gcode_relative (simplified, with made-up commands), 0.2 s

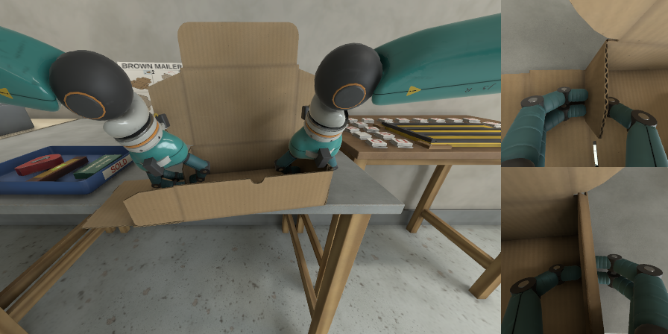R 571 -114 19, 54 0 -84, 9 -99 6, 9, tips 0 -12 124, 12 14 129, -12 15 129. L 544 134 10, 51 -18 -84, 0 -98 21, 0, tips 0 12 130, 12 -3 130, -12 -4 129. Base. Head 0 26. Camera 196 0 219, 90 0 -44, 0 -100 0

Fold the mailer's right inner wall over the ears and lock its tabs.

T1 G91 G1 X0.6 Y-1.8 Z0.1 A1.1 B0.5 C0.3 S0.0
T1 M100 (thumb) 0.0 -0.1 2.6
T1 M100 (index) 0.0 -2.8 -0.2
T1 M100 (middle) 0.0 -3.7 -0.4
